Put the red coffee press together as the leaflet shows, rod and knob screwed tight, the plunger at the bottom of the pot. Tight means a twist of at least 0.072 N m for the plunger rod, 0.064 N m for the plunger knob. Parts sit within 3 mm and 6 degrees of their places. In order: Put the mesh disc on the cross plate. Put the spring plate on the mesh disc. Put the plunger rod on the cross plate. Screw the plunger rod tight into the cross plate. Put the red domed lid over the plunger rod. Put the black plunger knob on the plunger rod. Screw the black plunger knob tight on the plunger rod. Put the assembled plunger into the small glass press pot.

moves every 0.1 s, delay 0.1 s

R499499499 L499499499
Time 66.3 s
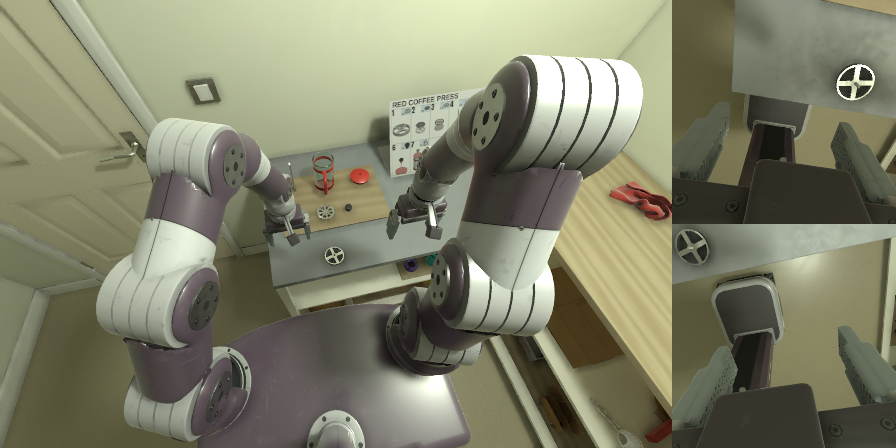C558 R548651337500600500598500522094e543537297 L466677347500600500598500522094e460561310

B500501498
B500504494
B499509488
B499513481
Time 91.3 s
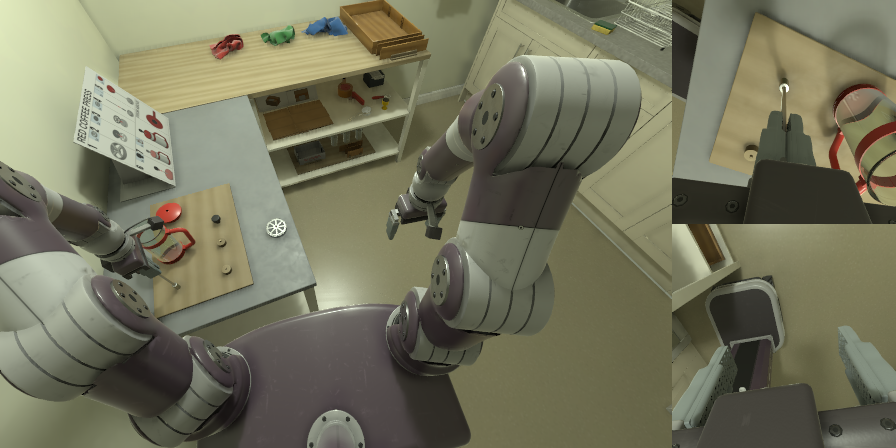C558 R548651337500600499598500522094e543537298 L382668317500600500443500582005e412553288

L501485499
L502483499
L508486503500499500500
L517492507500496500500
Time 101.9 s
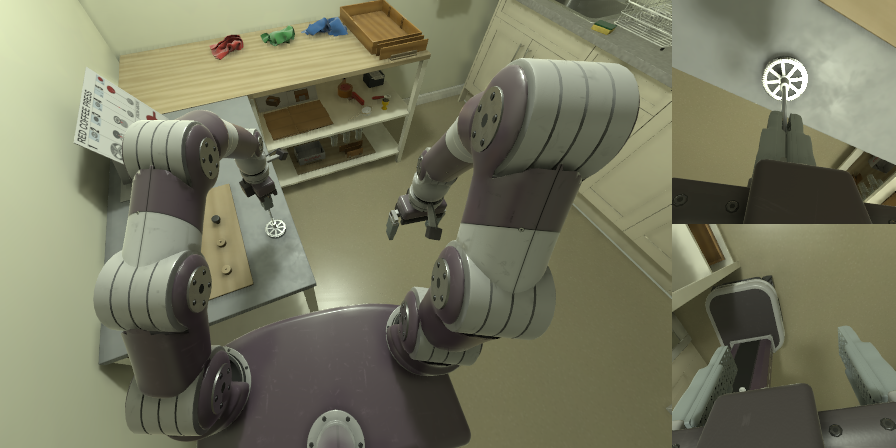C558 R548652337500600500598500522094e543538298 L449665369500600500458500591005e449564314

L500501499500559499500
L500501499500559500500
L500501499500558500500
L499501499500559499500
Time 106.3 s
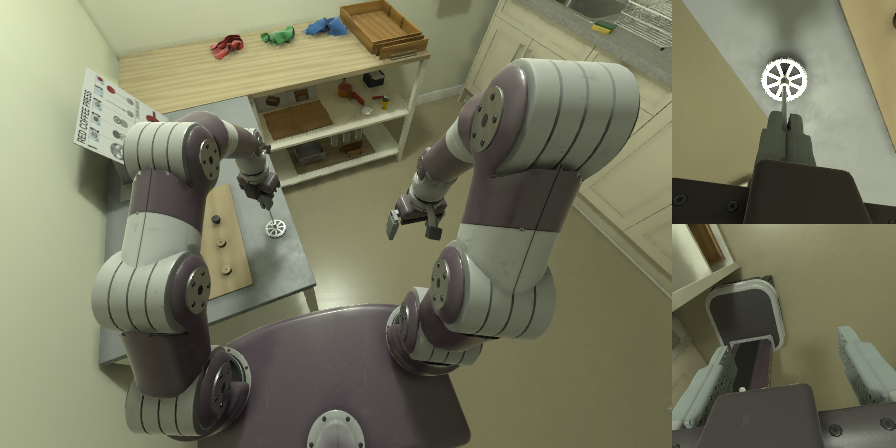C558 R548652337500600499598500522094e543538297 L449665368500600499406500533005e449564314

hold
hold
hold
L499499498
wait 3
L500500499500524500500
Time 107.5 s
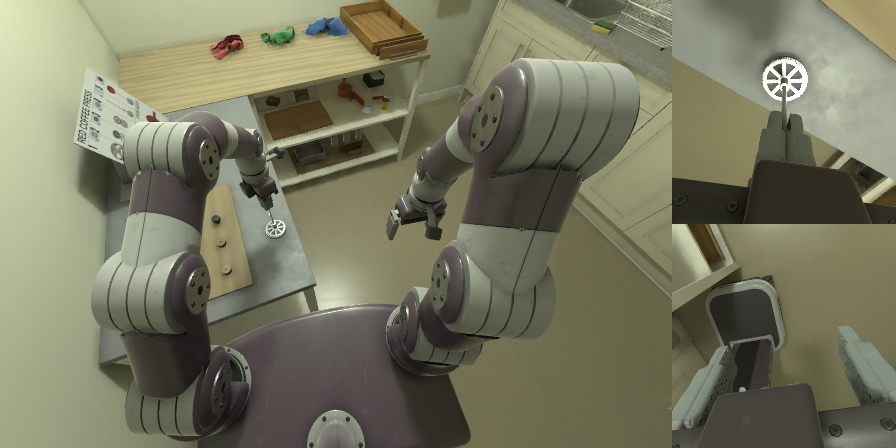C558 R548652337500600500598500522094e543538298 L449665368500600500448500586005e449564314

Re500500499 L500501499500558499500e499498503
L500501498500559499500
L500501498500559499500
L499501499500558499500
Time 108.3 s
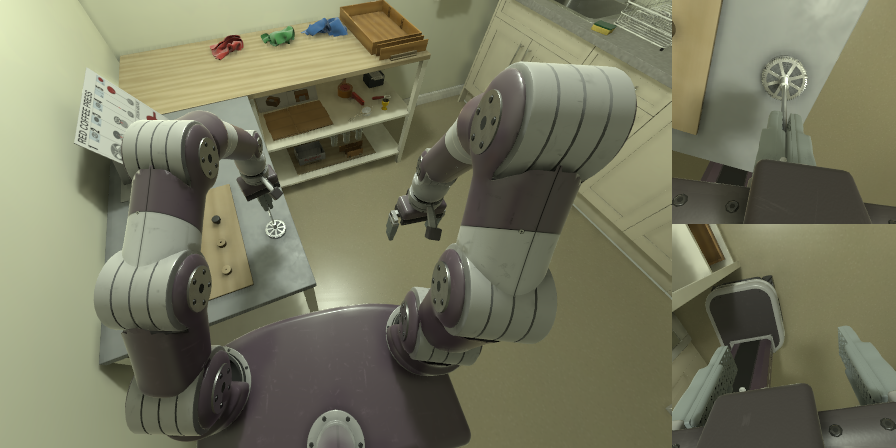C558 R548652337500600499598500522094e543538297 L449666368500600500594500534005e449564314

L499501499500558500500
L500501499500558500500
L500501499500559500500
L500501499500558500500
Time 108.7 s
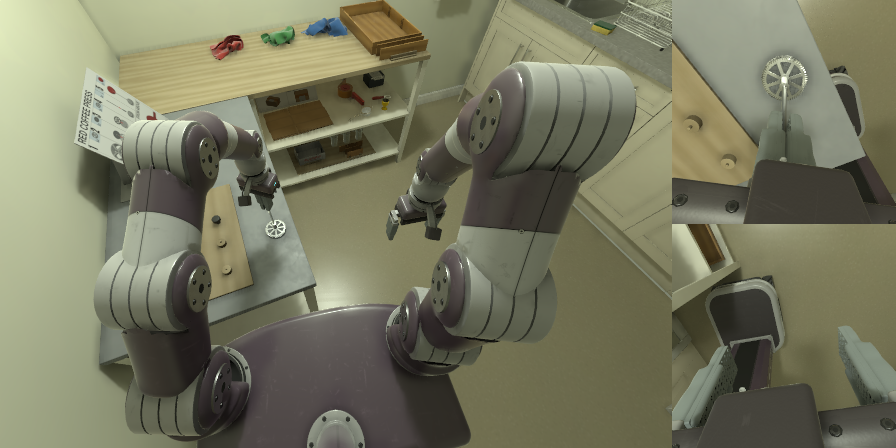C558 R548652337500600499598500522094e543538297 L449666368500600500586500449005e449564314

L500501499500558499500
L500501499500558499500
L500501499500555500514
L500501499500535500509
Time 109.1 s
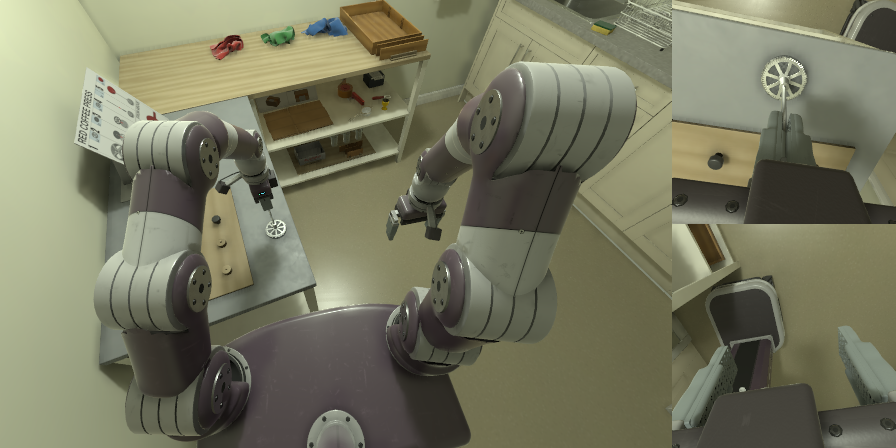C558 R548652337500600499598500522094e543538297 L449666368500600500516500401010e449564314

L500499499500511499500
L500498499500479500500
L499497499500454500500
L499498499500443500500
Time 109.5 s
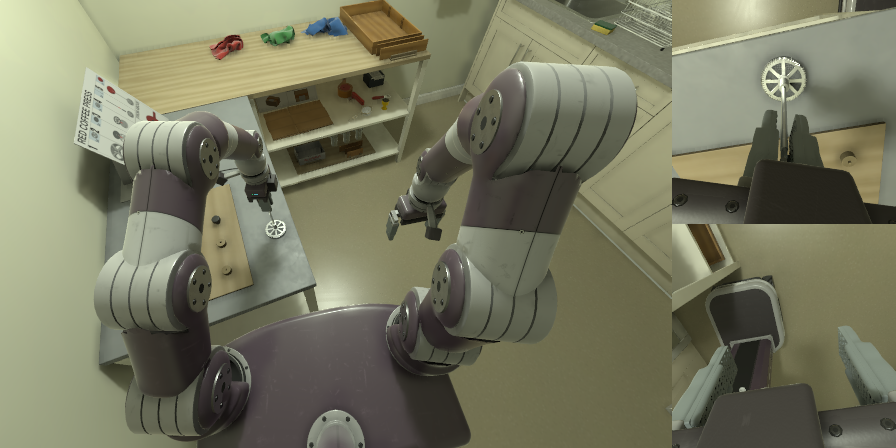C558 R548652337500600499598500522094e543538297 L449666368500600500518500402014e449564314

L500499498500441500500
L500499499500441501500
L500499499500441501500
L500499499500441500500
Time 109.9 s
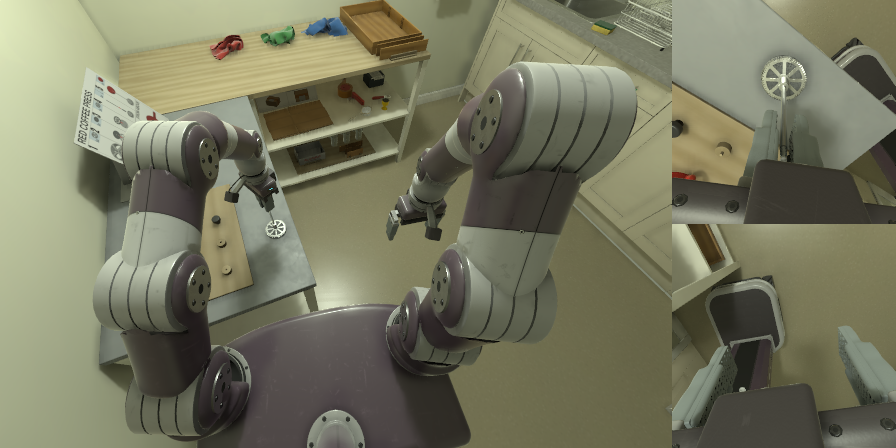C558 R548652337500600499598500522094e543538297 L449666368500600500587500451014e449564314

L500499499500442500500
L499499499500442500500
L500500499500442500500
L500499499500441500500
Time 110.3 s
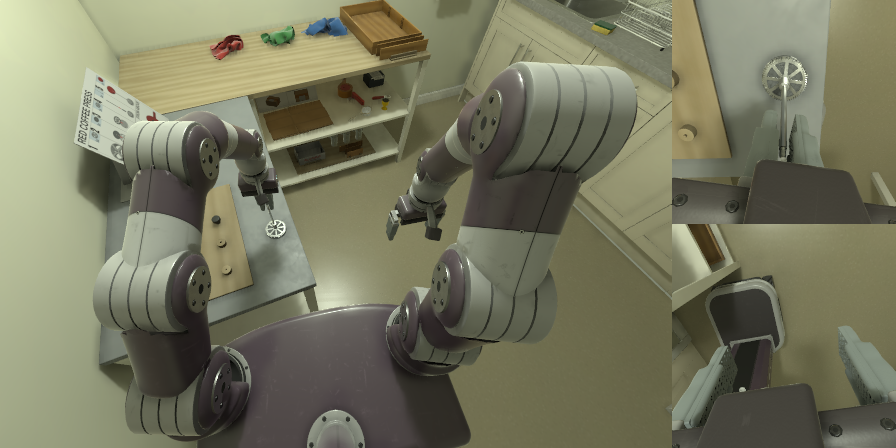C558 R548652337500600499598500522094e543538297 L449666368500600500593500537014e449564314

L500499498500442500500
L499499498500442500500
L499499499500442500500
L500499499500441501500
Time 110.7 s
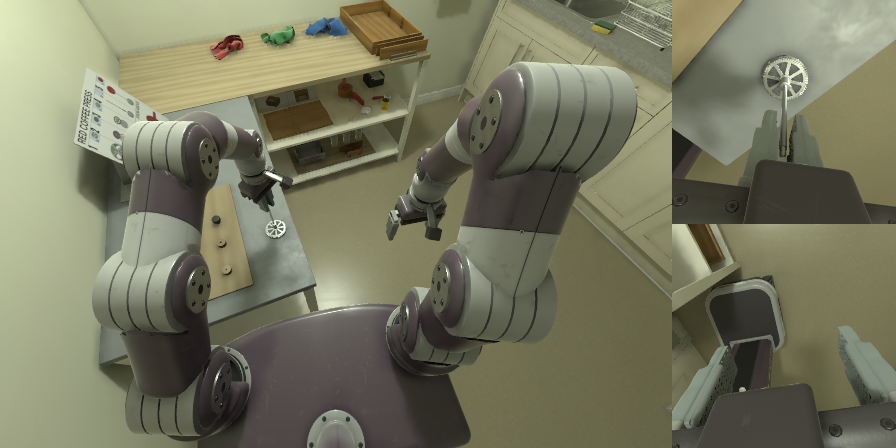C558 R548652337500600499598500522094e543538297 L449666368500600500531500595014e449564314

L500500499500441501500
L500500499500442500500
L500499499500442500500
L500499499500441500500
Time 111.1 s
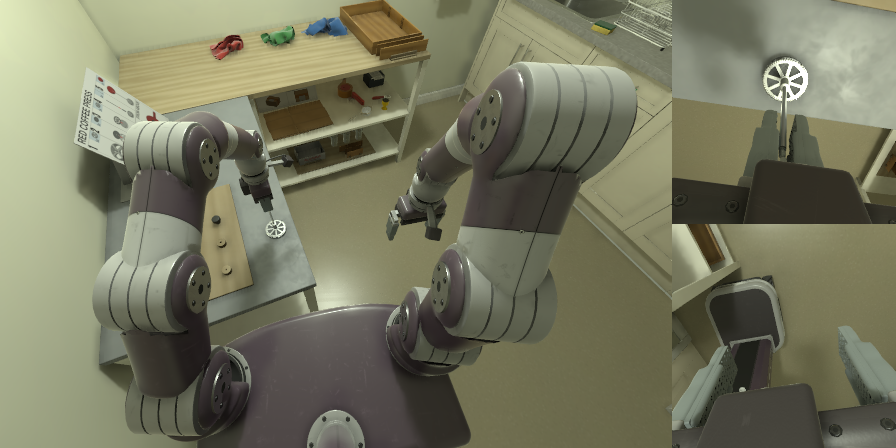C558 R548652337500600499598500522094e543538297 L449666368500600500446500584014e449564314

L500499499500445501486
L499499499500465501500
L500499499501486500500
hold
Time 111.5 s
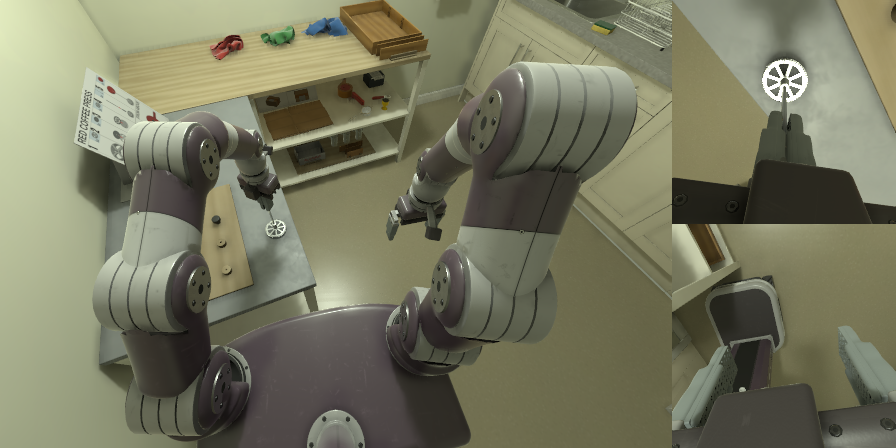C558 R548652337500600499598500522094e543538297 L449666368500600500406500535005e449564314

L500499499500500500500
hold
L499499499500500500500
hold
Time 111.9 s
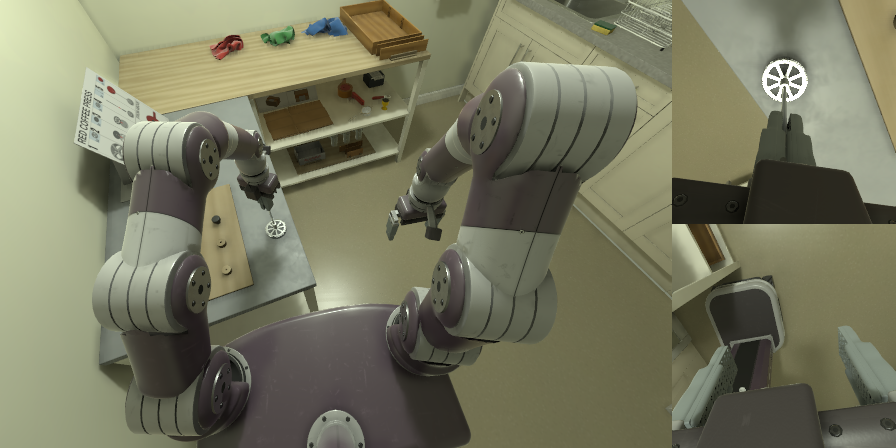C558 R548652337500600499598500522094e543538297 L449666368500600500406500533005e449564314

hold
hold
L500500499500524500500
L500500499500549500500
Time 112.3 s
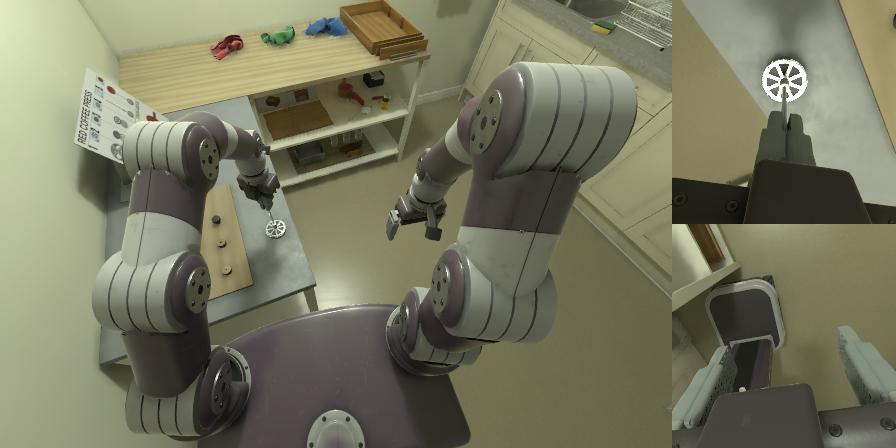C558 R548652337500600499598500522094e543538297 L449666368500600500411500546005e449564314

L500500499500558499500
L500500499500558499500
L500500499500559499500
L500500499500559499500
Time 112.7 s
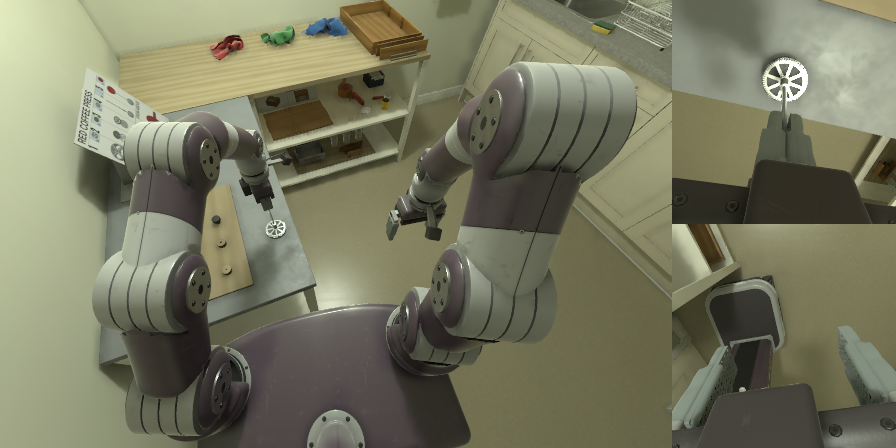C558 R548652337500600499598500522094e543538297 L449666368499600500479500598005e449564314

L500500499500558499500
L500500499500558499500
L500501498500558499500
L500501498500559499500
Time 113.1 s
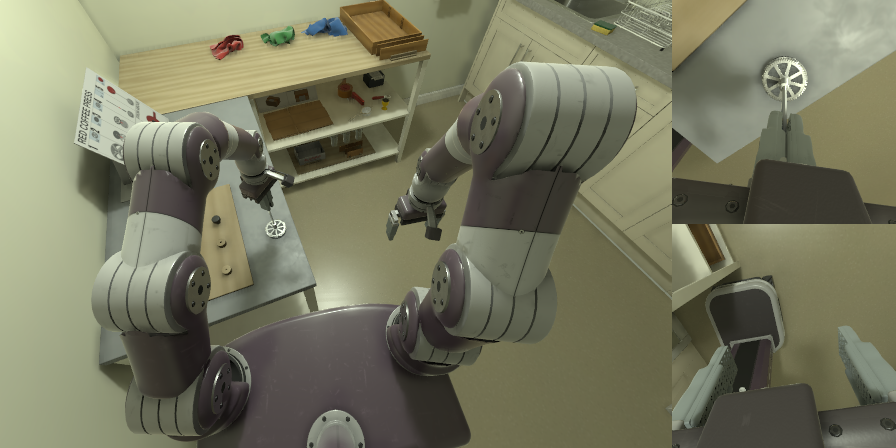C558 R548652337500600499598500522094e543538297 L449666368500600501562500578005e449564314

L500500499499559499500
L499500499499558500500
L499501499500558500500
L500501498500558500500
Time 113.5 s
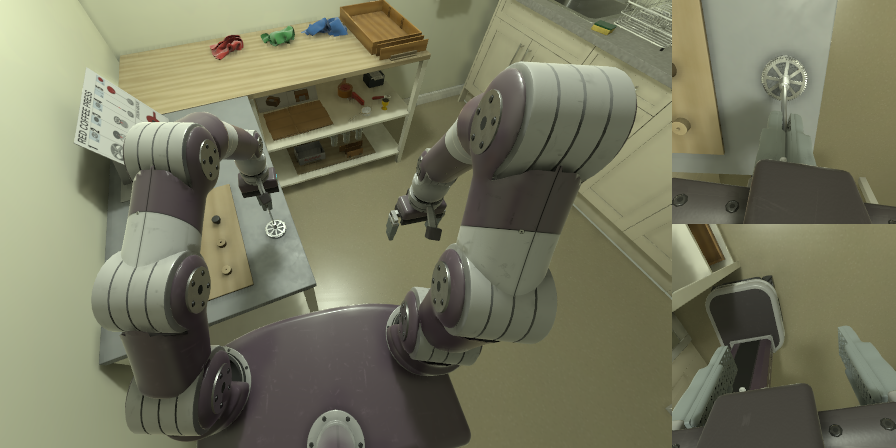C558 R548652337500600499598500522094e543538297 L449666368500600500600500501005e449565314

L500501499500558500500
L500501499500559500500
L500501499500559499500
L500501499500558499500
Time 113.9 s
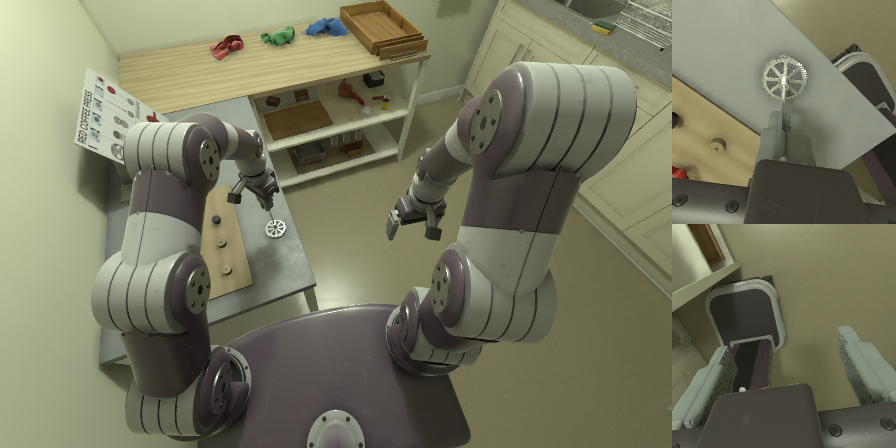C558 R548652337500600499598500522094e543538297 L449666368500600500564500423005e449565314

L500501499500558500500
L500501499500555500514
L500501498500535500509
L500500498500511500500
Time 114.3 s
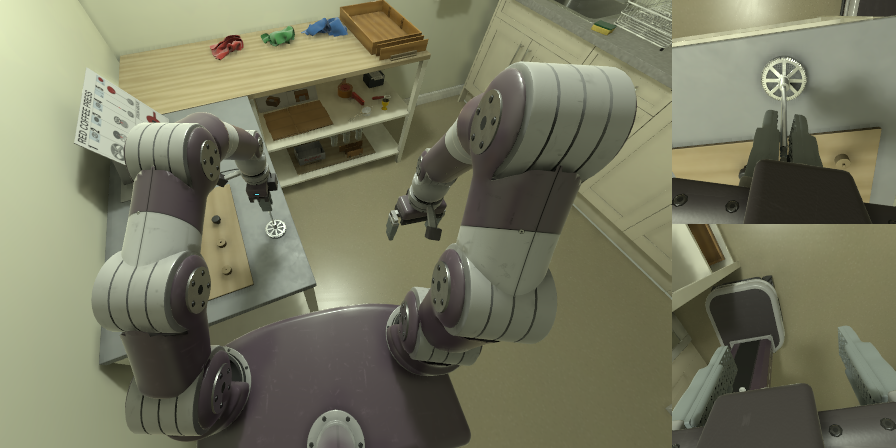C558 R548652337500600499598500522094e543538297 L449667368500600500497500400015e449565314

L500498499500479500500
L499497499500454500500
L499498499500443500500
L500499498500441500500
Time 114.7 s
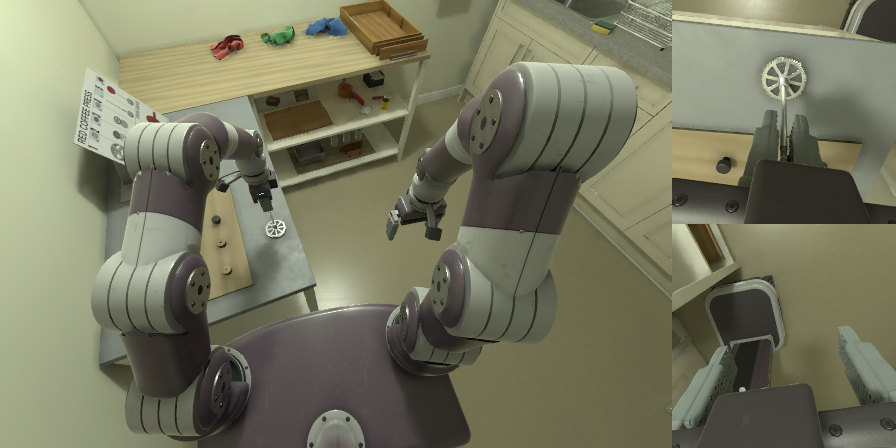C558 R548652337500600499598500522094e543538297 L449666368500600500549500413014e449565314

L500499499500442500500
L500499499500442500500
L500499499500441501500
L499499499500441501500
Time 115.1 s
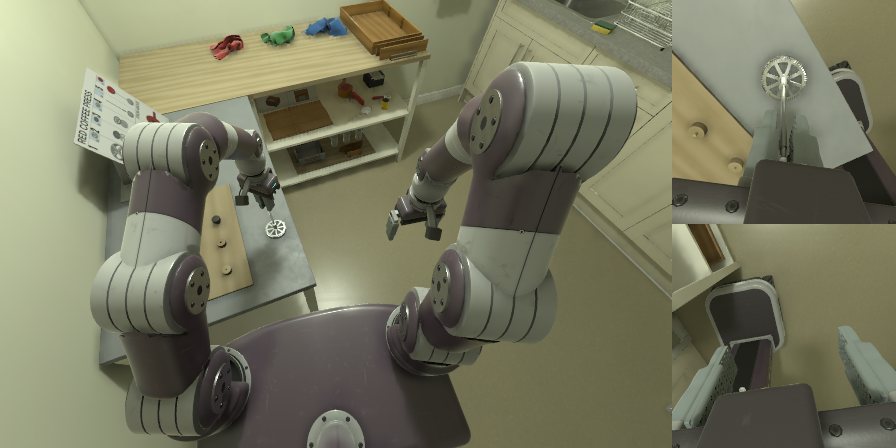C558 R548652337500600499598500522094e543538297 L449666368500600500598500483014e449565314

L499499499500442500500
L500500498500442500500
L500500498500442500500
L500499499500442500500
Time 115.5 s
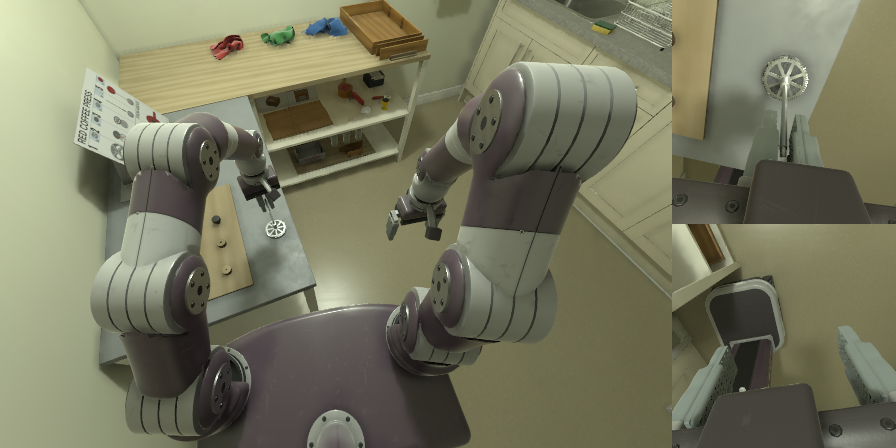C558 R548652337500600499598500522094e543538297 L449666368500600500576500565014e449565314

L500499499500442500500
L500499499500441500500
L499499499500441500500
L499499499500442501500
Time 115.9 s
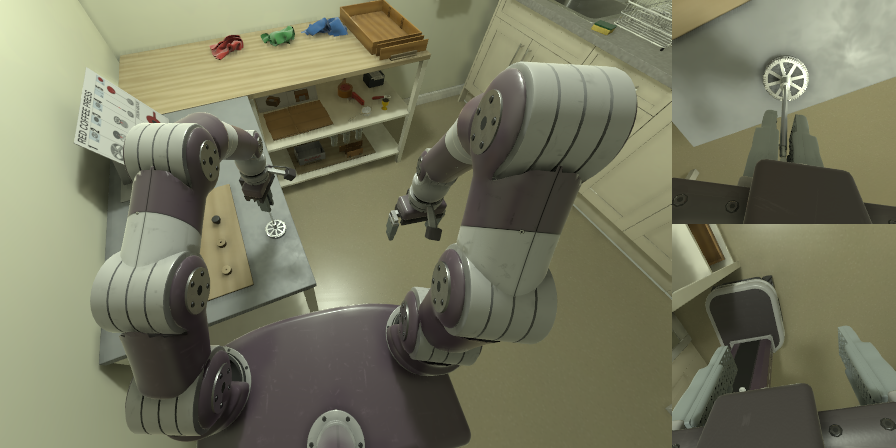C558 R548652337500600499598500522094e543538297 L449666368500600500498500600014e449565314

L500499499500442501500
L500499499500442500500
L500499499501442500500
L500499499500446501486
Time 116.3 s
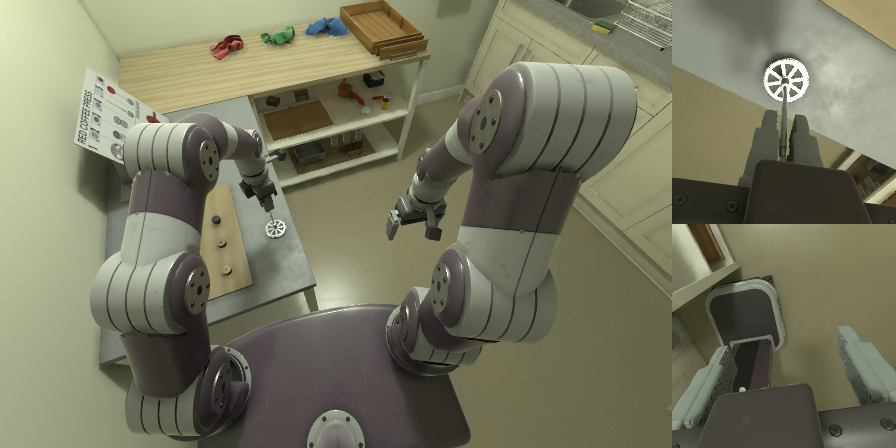C558 R548652337500600499598500522094e543538297 L449666368500600500422500562014e449565314

L500499499500465501500
L500499499500485500500
hold
hold
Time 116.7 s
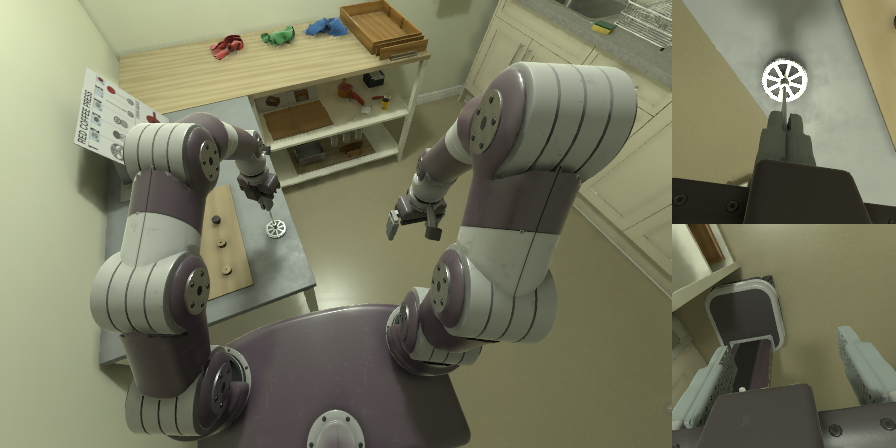C558 R548652337500600499598500522094e543538297 L449666368500600500406500533005e449565314

L499500499500525500500
L499500499501549500500
L500501499501558500500
L500501499500558499500
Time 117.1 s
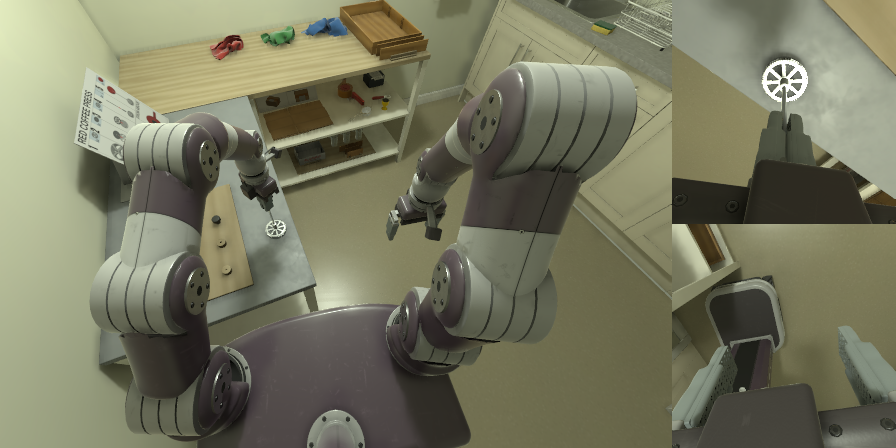C558 R548652337500600500598500522094e543538297 L449666368499600500439499579005e449565314

L500501499500558499500
L500501499500559499500
L500501499500559499500
L500501499500558499500
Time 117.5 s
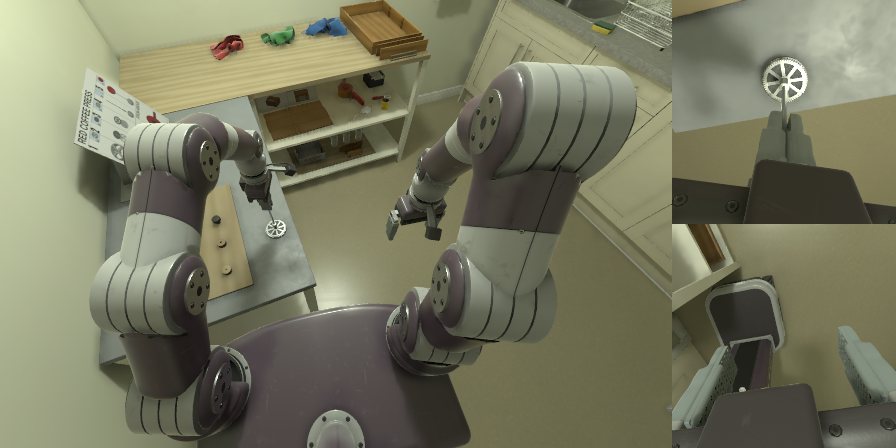C558 R548652337500600499598500522094e543538297 L449666368500600500523500597005e449565314

Re500500499 L500501499500559500500e500498503
L500501499500559500500
L499501499499558500500
L499501498500558500500
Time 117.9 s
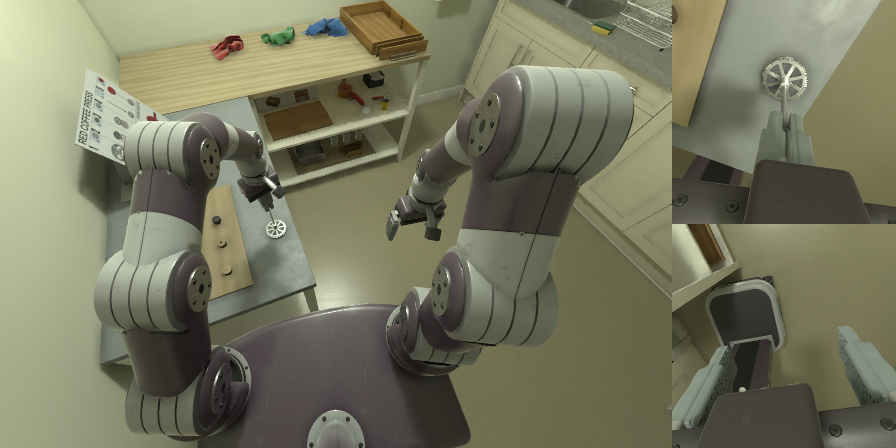C558 R548653337500600500598500522094e543539297 L449667368500600500590500544005e449565315

L499501498500558500500
L500501499500558500500
L500501499500558500500
L499501499500558500500
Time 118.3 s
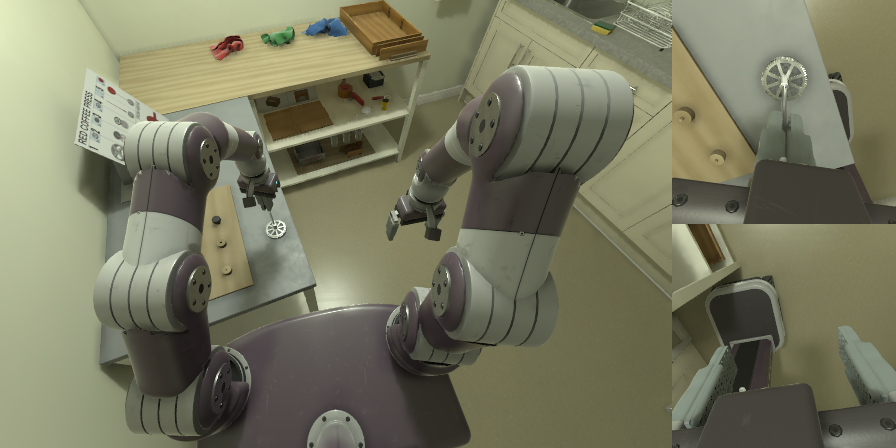C558 R548653337500600500598500522094e543539297 L449667368500600500591500459005e449565314

L499501499500559500500
L499501499500559500500
L499501499500558500500
L499501498500554500515
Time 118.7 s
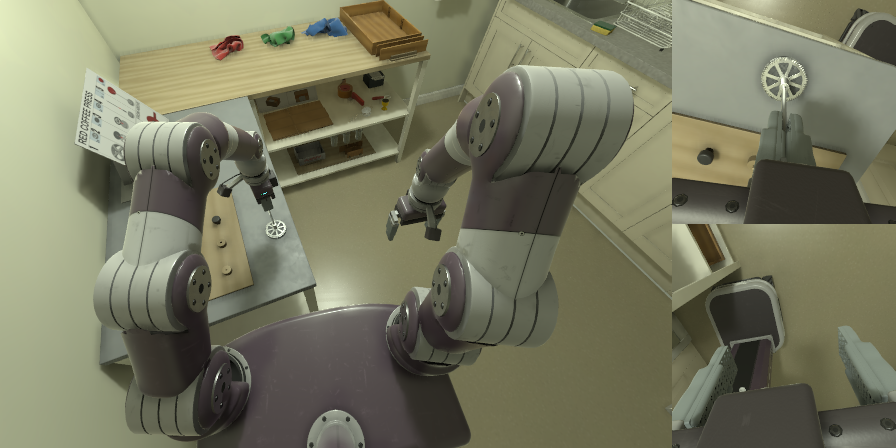C558 R547653337500600499598500522094e543539297 L449667368500600500526500403005e449565315

L500501498500535500509
L500500499500510500500
L500498499500479500500
L499497499500454500500
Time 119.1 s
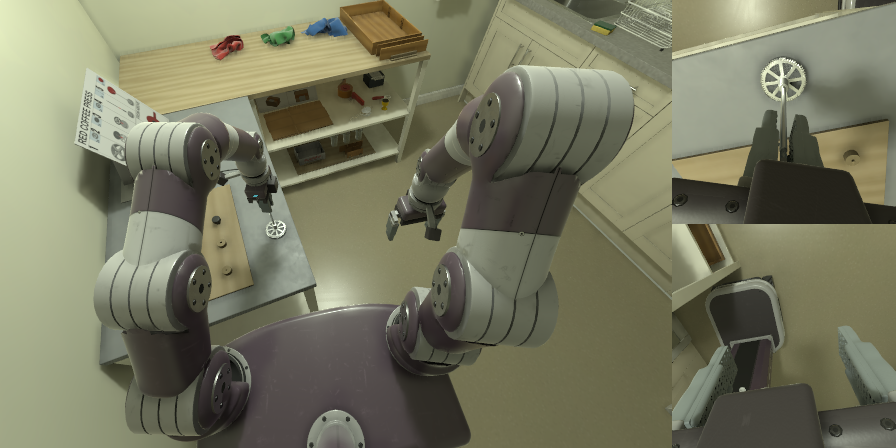C558 R548653337500600499598500522094e543539297 L449667368500600500509500400014e449565314

L499498499500443500500
L500499499500442501500
L500499499500442501500
L500499499500441500500
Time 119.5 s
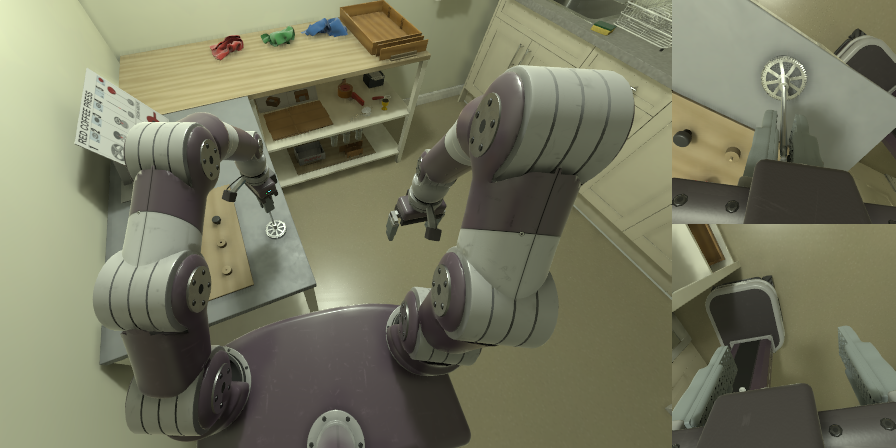C558 R548653337500600499598500522094e543539297 L449667368500600500581500442014e449565314

L500499499500442500500
L500499499500442500500
L500499499500442500500
L499499499500441500500
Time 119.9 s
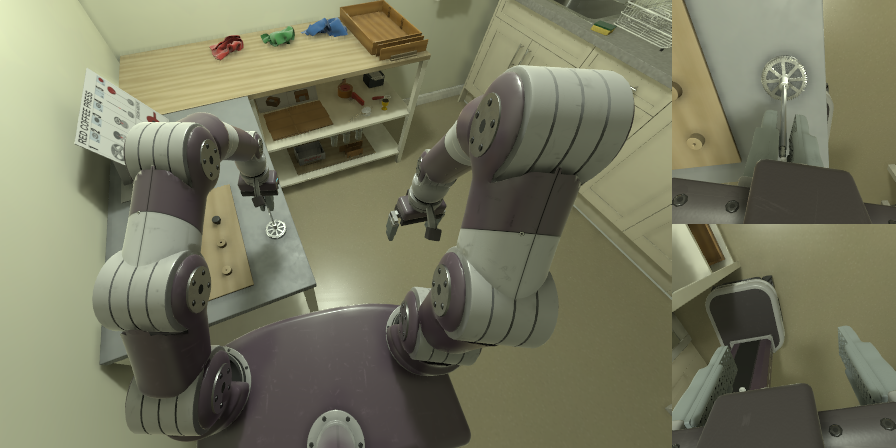C558 R548653337500600499598500522094e543539297 L449667368500600500596500526014e449565314

L499499499500442500500
L500499499500442500500
L500499499500442501500
L500499499500442501500
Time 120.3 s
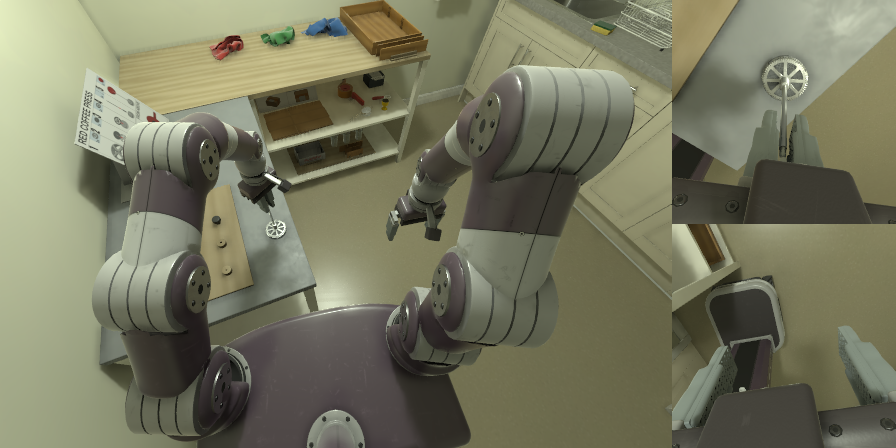C558 R548653337500600499598500522094e543539297 L449667368500600500541500591014e449565314

L500499499500442500500
L500499499500441500500
L499499499500441500500
L499499499500441500500
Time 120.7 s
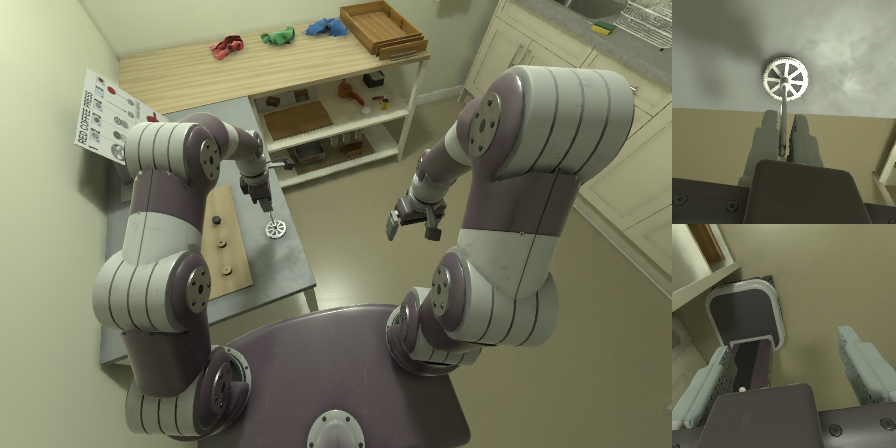C558 R548653337500600499598500522094e543539297 L449667368500600500456500590014e449565314

L500499499500442501500
L500500499500446501486
L500500498500465500500
L500499498500485500500
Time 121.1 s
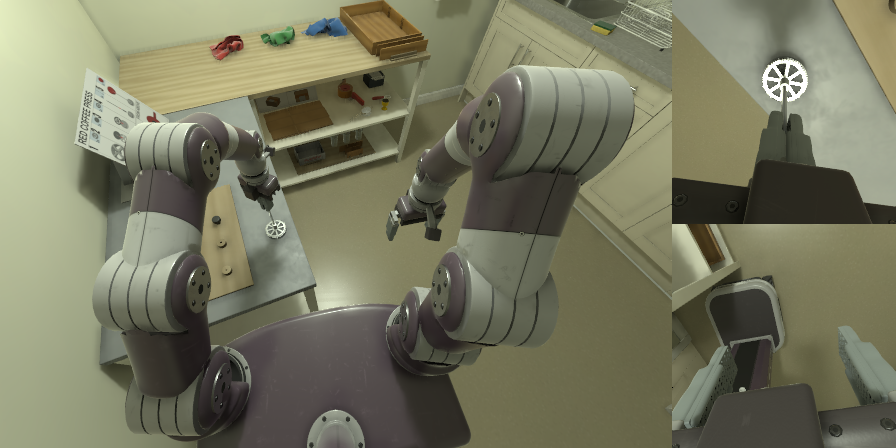C558 R548653337500600499598500522094e543539297 L449667368500600500407500537005e449565314

hold
hold
L499500499500525500500
L499501499501550500500
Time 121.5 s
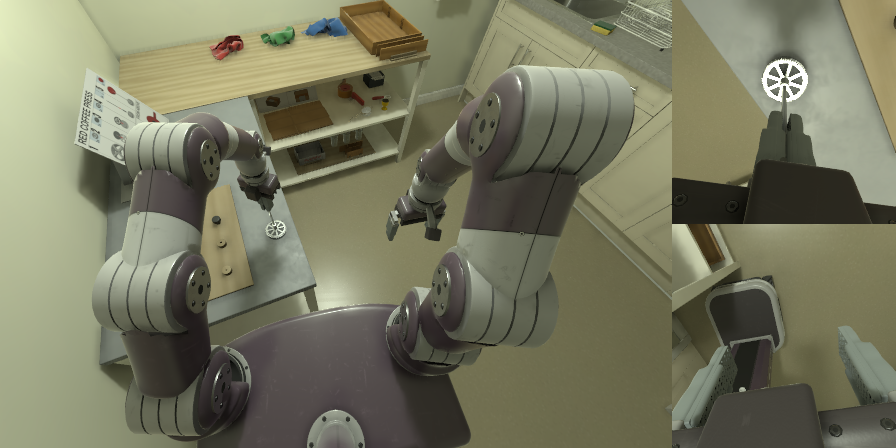C558 R548653337500600499598500522094e543539297 L449667368500600499412500547005e449565314

L500501499501559499500
L500501499500559499500
L500501500500559499500
L500501499500559499500
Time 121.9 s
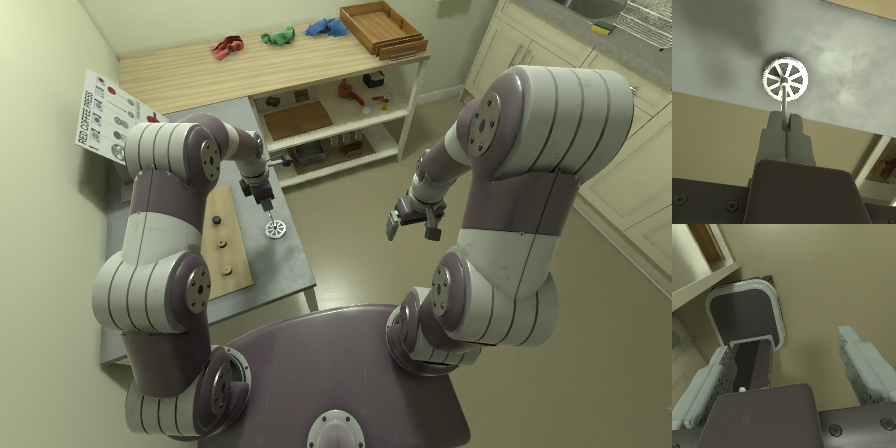C558 R548653337500600499598500522094e543539297 L449667368500600500480500598005e449565314

L500502499500560499500
L499502499500560499500
L499502499500560499500
L500502499500560500500
